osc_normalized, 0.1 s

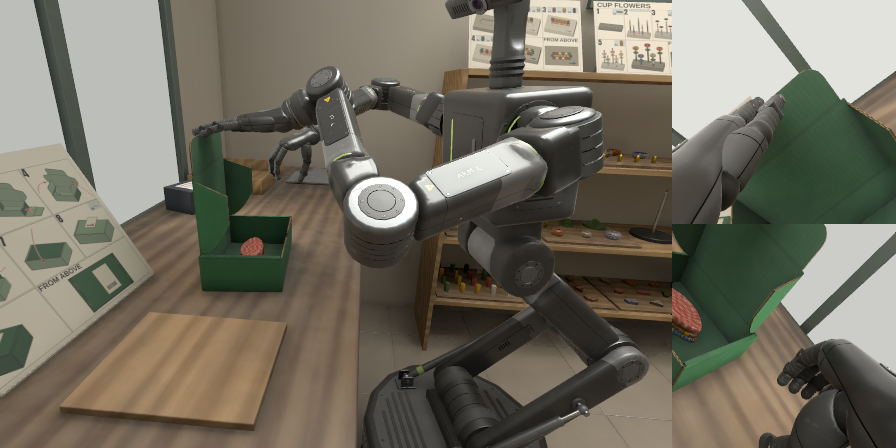R 477 -222 931, 20 8 -98, 92 34 21, 50, tips 14 15 125, 21 79 125, 4 80 125, -12 80 122, -27 82 109. L 561 5 1013, 38 -7 -92, -90 18 -39, 32, tips 55 -104 74, 27 -147 93, 4 -155 101, -18 -146 96, -40 -123 85. Base. Camera 454 761 1167, -10 -93 -35, -99 10 4

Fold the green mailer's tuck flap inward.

[-0.002, -0.001, 0.001, 0.000, 0.000, 0.000, -0.04, 0.000, 0.000, 0.000, 0.000, 0.000, 0.000, 0.000, 0.000, 0.000, 0.000, 0.000, 0.000, 0.000, 0.000, 0.000, -0.060, 0.001, -0.043, -0.004, -0.017, 0.000, 0.59, 0.000, 0.000, 0.000, 0.000, 0.000, 0.000, 0.000, 0.000, 0.000, 0.000, 0.000, 0.000, 0.000, 0.000, 0.000, 0.000, 0.000, 0.000]
